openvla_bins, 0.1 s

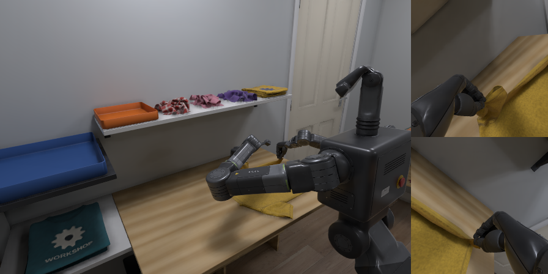R 467 125 1440, -6 86 51, -51 -47 72, 0, tips 15 41 125, 21 52 126, 4 49 126, -13 47 122, -28 49 109. L 191 139 1253, -2 84 54, 33 51 -79, 0, tips 13 -42 124, 21 -51 126, 4 -51 127, -13 -47 122, -28 -49 109. Base. Camera 1493, -5 -94 -35

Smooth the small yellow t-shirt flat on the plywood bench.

130 131 124 131 128 129 1 128 128 128 128 128 128 128 128 128 128 128 128 128 128 128 134 133 121 131 127 129 0 128 128 128 128 128 128 128 128 128 128 128 128 128 128 128 128 128 128
